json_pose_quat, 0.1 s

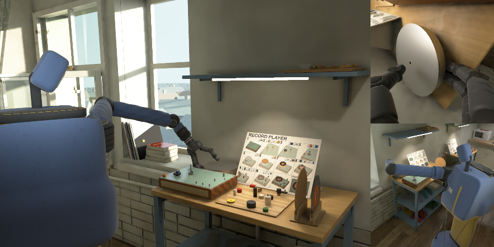R 367 -971 43, -51 -40 -77, 61 47 -64, 90, tips 0 -76 176, 15 37 178, -15 37 179. Base. Camera -1365 96 623, 87 -46 -15, -47 -88 -3
{"arm": {"position": [0.367, -0.971, 0.043], "rotation": [0.149, -0.413, -0.844, 0.308], "gripper": 0.090, "thumb": [0.000, -0.076, 0.176], "index": [0.015, 0.037, 0.178], "middle": [-0.015, 0.037, 0.179]}, "base": [0.000, 0.000, 0.000]}

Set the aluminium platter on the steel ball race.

{"arm": {"position": [0.361, -0.975, 0.049], "rotation": [0.176, -0.402, -0.820, 0.367], "index": [0.015, 0.036, 0.178], "middle": [-0.015, 0.036, 0.178]}}
